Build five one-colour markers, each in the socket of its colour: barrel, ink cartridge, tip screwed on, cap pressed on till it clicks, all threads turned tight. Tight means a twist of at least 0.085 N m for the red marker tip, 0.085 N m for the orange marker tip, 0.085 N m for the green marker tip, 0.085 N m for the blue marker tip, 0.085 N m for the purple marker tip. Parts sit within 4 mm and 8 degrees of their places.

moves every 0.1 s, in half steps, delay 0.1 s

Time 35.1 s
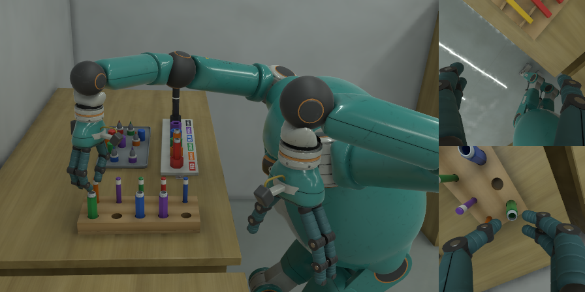C524 R435633491499600497462497407028t500477646i512522647m488522646e476584555 L532612406500600500434500575126t500575645i512426647m488426647e603576414

R500512500500502500500
R502524499
R499534498
R499538498
R500534500
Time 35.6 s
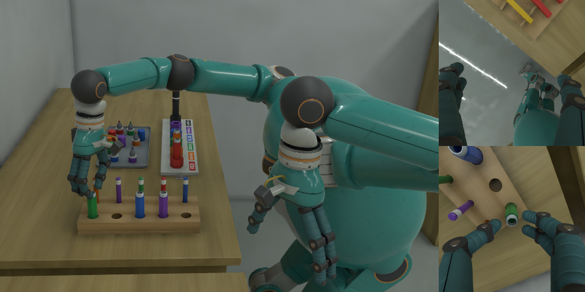C524 R435640491499600497461497408028t500477646i512522647m488522646e475588556 L532612406500600500434500575126t500575645i512426647m488426647e603576414

R500524500t500506500i500494500m500496500
R500514500
R500506500i500494500m500496500
R500502500t500506500i500494500m500495500
Rt500505500i500494500
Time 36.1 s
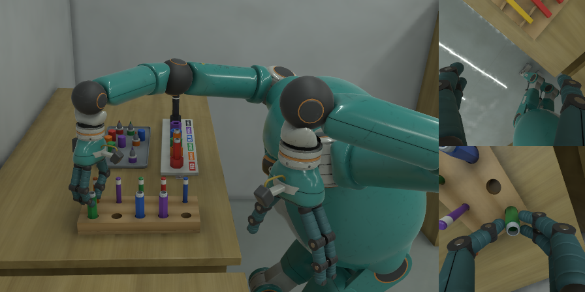C524 R435643491499600497461497408018t500482646i512516647m488518646e474589557 L532612406500600500434500575126t500575645i512426647m488426647e603576414

Rt500506500i500494500m500495500
Rt500500499i500497500m500501500
Rt500505497i500496498m500496498
Rt500510495i500493496m500492497
Rt500514494i500491495m500490496
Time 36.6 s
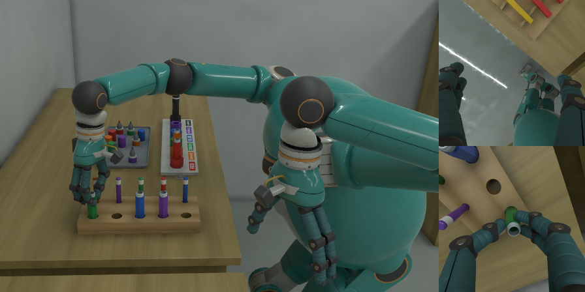C524 R435643491499600497461497408013t500484645i512512647m488517646e474590557 L532612406500600500434500575126t500575645i512426647m488426647e603576414

Rt500512496i500493497m500491497
hold
Rt500511496m500491497
R500488500t500512495i500492497m500490497
R500452500
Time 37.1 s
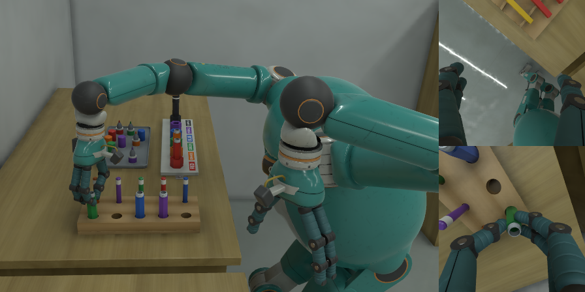C524 R435643491499600497461497408011t500486645i512512646m488516646e474590557 L532612406500600500434500575126t500575645i512426647m488426647e603576414

R503416503
R504396512500498500500m500489496e517440496
R508396529500496500500e507438518
R516418557500492500500
R523448582500490500500
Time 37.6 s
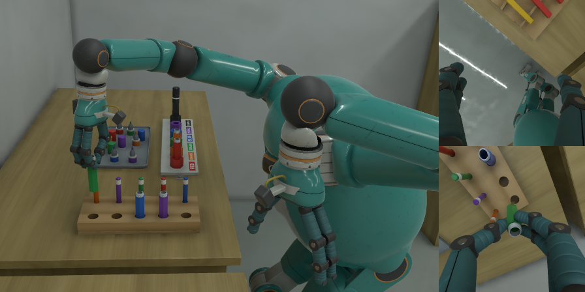C524 R437620495498600497464497407010t500487645i512511646m488516647e477578558 L532612406500600500434500575126t500575645i512426647m488426647e603575414

R527466602500488500500
R532484616500486500500e480486643
R535500621499484498500e490494643
R536512626499484498500e500504639
R536518626500484497500e511514633
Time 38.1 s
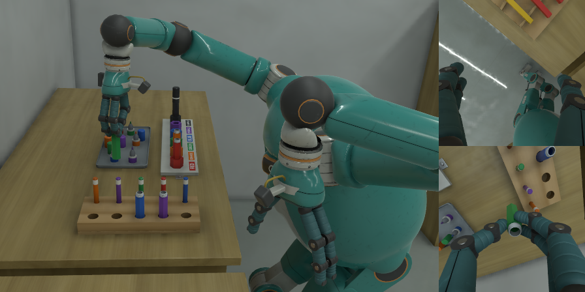C524 R445614525497600496476495403010t500487645i512511646m488516647e471572592 L532612406500600500434500575126t500575645i512426647m488426647e603576414

R534524624502484499500e521518627
R533528623500484500500e533520626
R533528623499484498500e545520621
R534530624500486497500e556520617
R534530624500486497500e568520612
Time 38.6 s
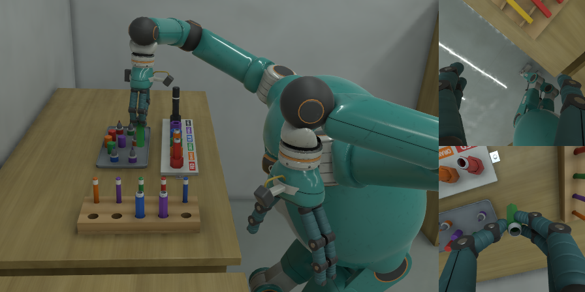C524 R454621559498600495491494401010t500487645i512511646m488516647e478577628 L532612406500600500434500575126t500575645i512426647m488426647e603576414

R534528624500484500500e582516606
R535528621500484500500
R535530621500484500500
R533528620499484498500
R529524605500488500500
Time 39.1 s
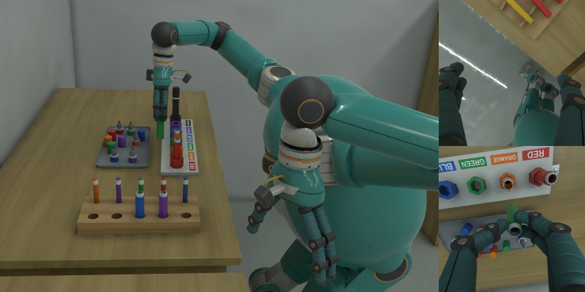C524 R463629593498600494505494400010t500487645i512511646m488516646e502581656 L532612406500600500434500575126t500575645i512426647m488426647e603576414

R523518582500490500500
R512510547502494499500m500488495
R504504515
hold
R499500498
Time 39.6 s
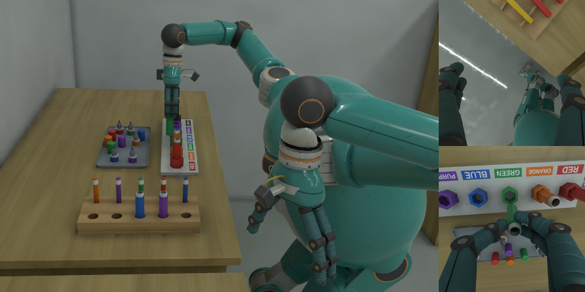C524 R467632607499600493511494401010t500487645i512511646m488516646e519581665 L532612406500600500434500575126t500575645i512426647m488426647e603576414

R500500500
R511502501502502499500
R524504504503506497500
R525504503503506497500
R520506502502504499500
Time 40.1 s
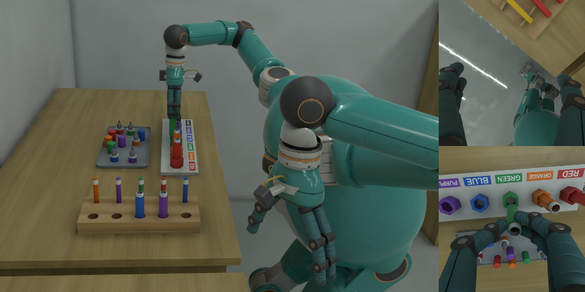C524 R470633608500600495509495400010t500487645i512511646m488516646e520581666 L532612406500600500434500575126t500575645i512426647m488426647e603576414

R508508501
R503512500
R500514500
R500516500
R500518500
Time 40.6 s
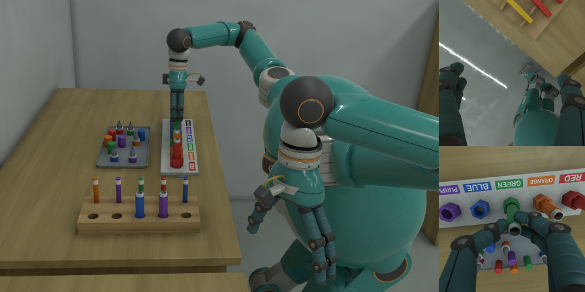C524 R472636608500600495508495400010t500487645i512511646m488516646e522581666 L532612406500600500434500575126t500575645i512426647m488426647e603576414

R500522500
R500524500
R500524500
R500518500
R500510500
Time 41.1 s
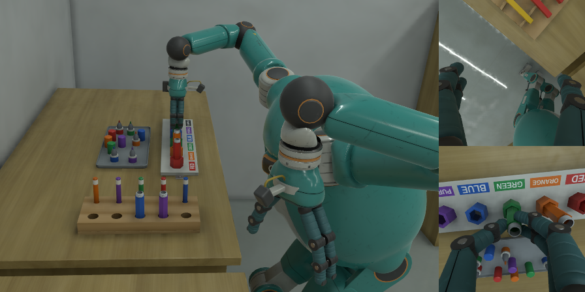C524 R472642608500600495507495400010t500487645i512511646m488516646e522582666 L532612406500600500434500575126t500575645i512426647m488426647e603576414

R500504500
R500502500
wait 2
Rt500506498i500496499m500493498
R500500500t500501500i500499500m500499500
Rt500499500i500501500m500501500
Rt500498500i500503500m500502500
Rt500496500i500504500m500503500
R498496501t500493500i500510500m500506500
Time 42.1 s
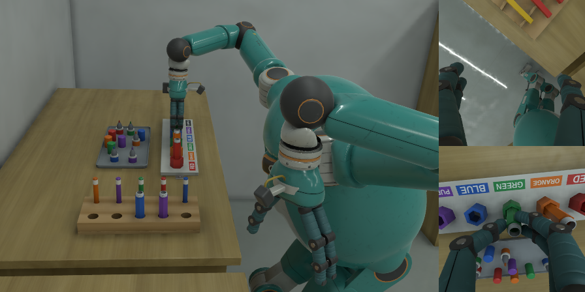C524 R472643608500600495508495400014t500484645i512513646m488518647e522582666 L532612406500600500434500575126t500575645i512426647m488426647e603576414

R499466498t500493500i500510500m500507500
R499436493500502500500i500507500m500503500
R499434470500504500500t500498500m500499500
R494448443500506500500m500498500
R489466408502510499500e412492458
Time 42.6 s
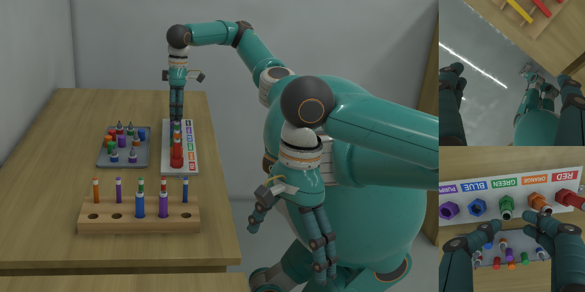C524 R472631603500600495505495400028t500477646i512522646m488523647e520581665 L532611406500600500434500575126t500575645i512426647m488426647e603576414

R488478384502514499500e391492439
R486488372500516500500e387492422
R487498371500516500500
R489504372500516500500
R489508372498514501500
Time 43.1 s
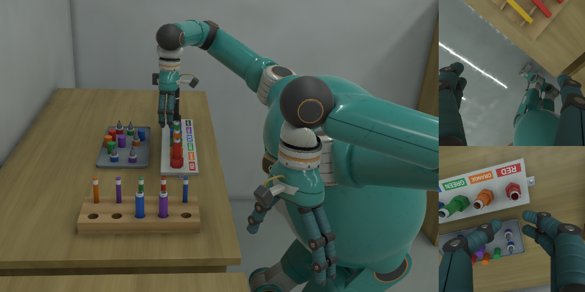C524 R469627572500600497492497400028t500477646i512522646m488522647e492579648 L532611406500600500434500575126t500575645i512426647m488426647e603576414

R487510371498514501500e429492390
R487510371500516500500
R487512371500516500500
R487514374498514501500
R487512374498514501500e473500375
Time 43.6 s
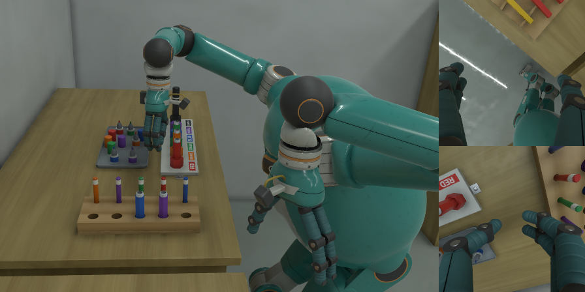C524 R466630536500600497478497402028t500477646i512522646m488522647e473578616 L532612406500600500434500575126t500575645i512426647m488426647e603576414

R487512374498514501500e486496375
R487512371498514501500e496500374
R488512375498514501500e505504377
R491510397498512501500
R492508421498510501500
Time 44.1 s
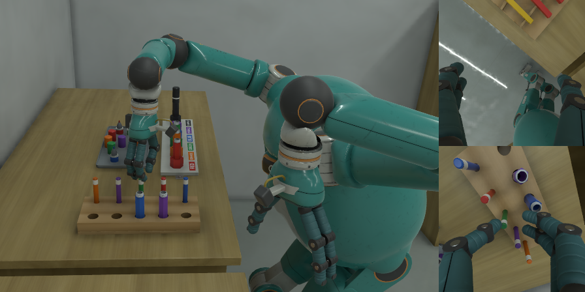C524 R463633502499600498465498406028t500477646i512522646m488522647e469579581 L532612406500600500434500575126t500575645i512426647m488426647e603576414

R494504458
R497502487
hold
hold
R501508502
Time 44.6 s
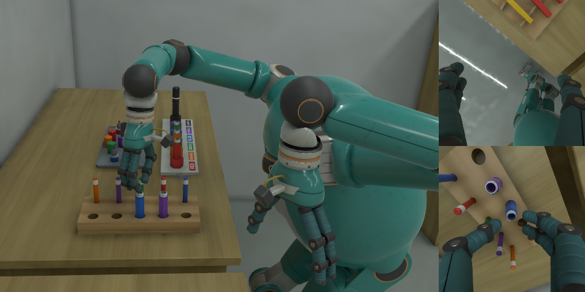C524 R462634494499600497462497408028t500477646i512522646m488522647e471580570 L532612406500600500434500575126t500575645i512426647m488426647e603576414

R503518500
R501530502
R501536502
R500532500
R500524500t500504500i500497500m500496500
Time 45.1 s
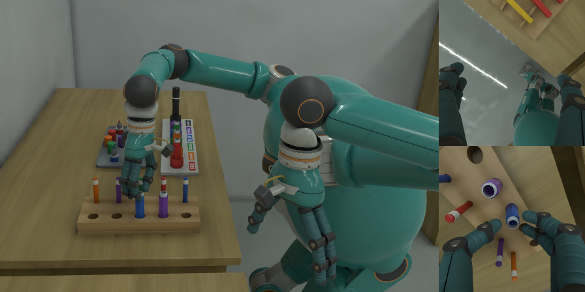C524 R462640495499600497462497408028t500477646i512522646m488522647e470583571 L532612406500600500434500575126t500575645i512426647m488426647e603576414

R500516500t500505500i500496500m500495500
R500508500t500505500m500495500
Rt500505500i500496500m500495500
Rt500505500i500496500m500495500
Rt500505500i500496500m500495500
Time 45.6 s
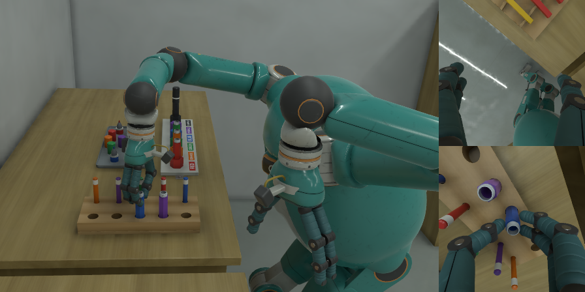C524 R462643495499600497462497408017t500483646i512518646m488517647e470585571 L532612406500600500434500575126t500575645i512426647m488426647e603576414

Rt500500499i500496501m500499500
Rt500503499i500499500m500497499
Rt500508497i500496498m500494498
Rt500513495i500493496m500491496
Rt500510496i500494497m500493497
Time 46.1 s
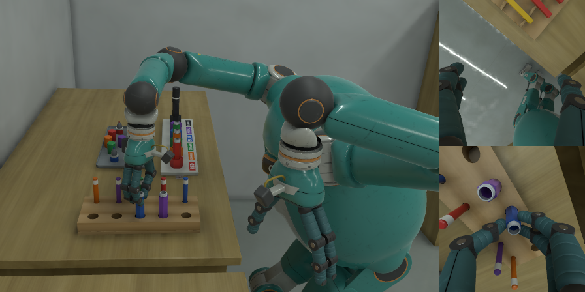C524 R462643495499600497462497408013t500485645i512516646m488515647e470585571 L532612406500600500434500575126t500575645i512426647m488426647e603576414

Ri500494498m500492497
hold
R500494500t500508497
R500460500
R500424500e512458498
R502402499e518444493
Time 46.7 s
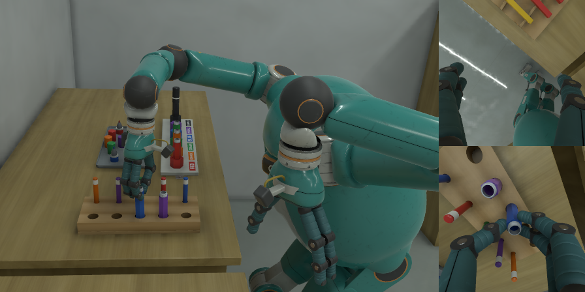C524 R462637495499600497462497408011t500486645i512515646m488514647e470584571 L532612406500600500434500575126t500575645i512426647m488426647e603576414

R501400504e519444495
R501424523500498500500e508464516
R501454548500496500500e497478544
R501472584500492500500e489486581
R503476611500488500500e489490610
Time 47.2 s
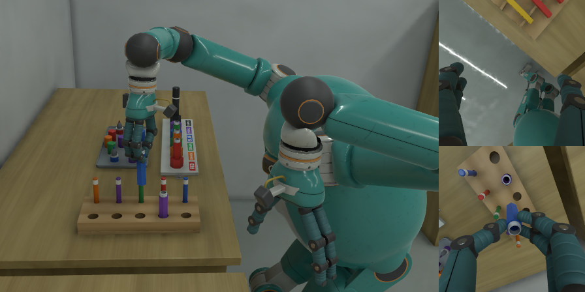C524 R462618502499600497464497407011t500486645i512515646m488514647e473572575 L532612406500600500434500575126t500575645i512426647m488426647e603576414

R503482624500486500500t500509497i500493498e495498623
R504486626500484500500t500510496m500491497e505502623
R504486628500484497500t500512495i500491497m500490496e515504622
R504488628500486497500m500489496
R503488627500486500500
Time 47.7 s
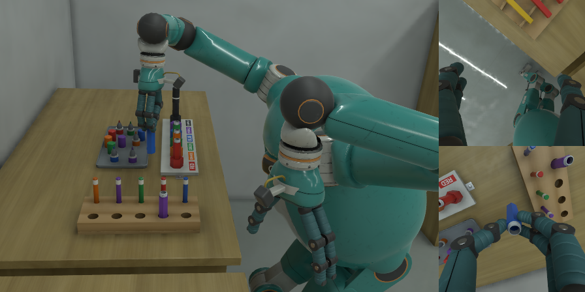C524 R463613536499600495477495403011t500486645i512515646m488514646e473571608 L532611406500600500434500575126t500575645i512426647m488426647e603576414

R503492627502486499500
R504492628502486499500
R504492628502486499500e565508605
R504494628500486500500
R503498627500486500500
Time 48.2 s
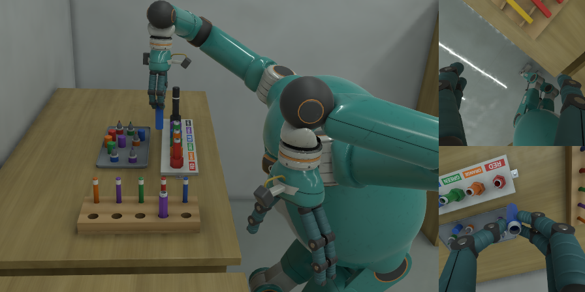C524 R464611571499600495490495401011t500486645i512515646m488514646e486575639 L532612406500600500434500575126t500575645i512426647m488426647e603576414

R503506627502486499500
R503510627502486499500
R503518627500486500500
R503530624500486500500
R504550613500486500500
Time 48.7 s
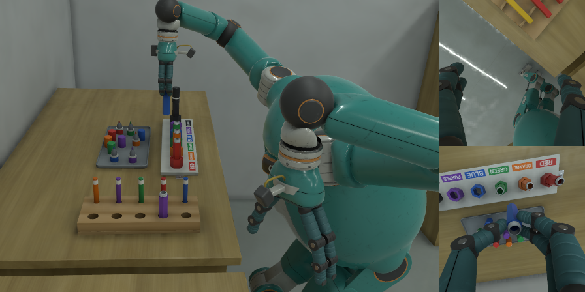C524 R464614605500600494503494400011t500486645i512515646m488514646e509579660 L532612406500600500434500575126t500575645i512426647m488426647e603576414

R503566598500488500500
R502574568502492499500
R501570536
R500544513
hold
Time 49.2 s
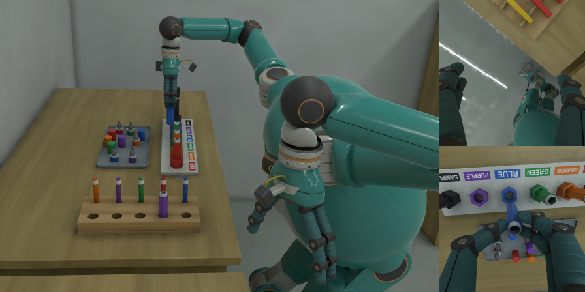C524 R465631625501600494511494401011t500486645i512515646m488514646e527580667 L532611406500600500434500575126t500575645i512426647m488426647e603576414

hold
R500500500
R502502499
R513504500
R524504504501502502500
R525506503
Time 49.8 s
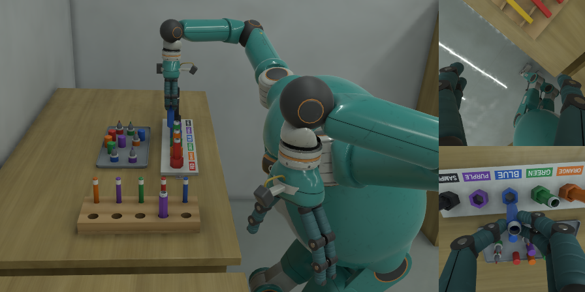C524 R466632625501600494511494401011t500486645i512515646m488514646e529580668 L532612406500600500434500575126t500575645i512426647m488426647e603576414

R517506502
R508508501
R503510500
R500514500
R500516500
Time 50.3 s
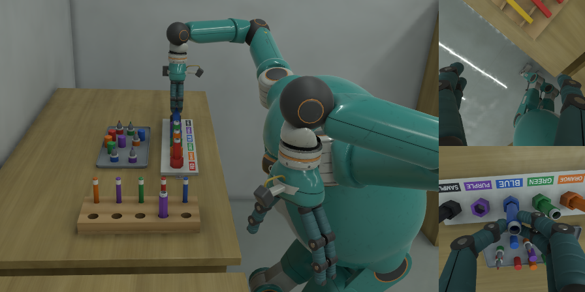C524 R470634625500600495510495401011t500486645i512515646m488514646e533579668 L532612406500600500434500575126t500575645i512426647m488426647e603576414

R500520500
R500522500e500508503
R500524500
R499522498
R500518500
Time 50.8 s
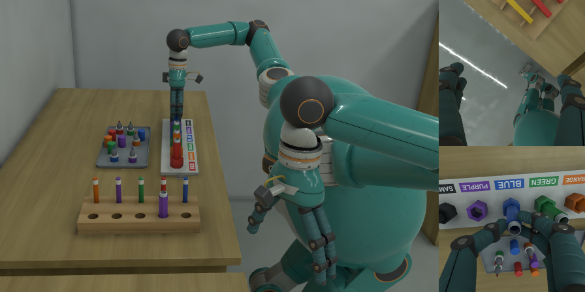C524 R470640625500600495510495401011t500486645i512515646m488514646e533580669 L532612406500600500434500575126t500575645i512426647m488426647e603576414

R500510500
R500504500
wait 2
R500502500t500506498i500495498m500495498
Rt500501500i500499500m500499500
Rt500498500i500502500m500502500
Rt500497500i500503500m500503500
R500500500t500496500i500504500m500504500
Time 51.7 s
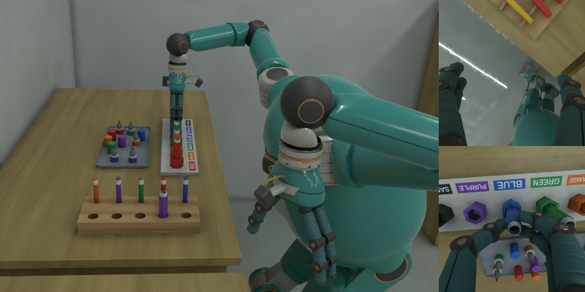C524 R470642625500600495510495401014t500485645i512516646m488515647e533580669 L532612406500600500434500575126t500575645i512426647m488426647e603576414

R500492500t500493500i500507500m500507500
R500464500
R499438493i500503500
R500436469500496500500m500501500
R502448439500492500500
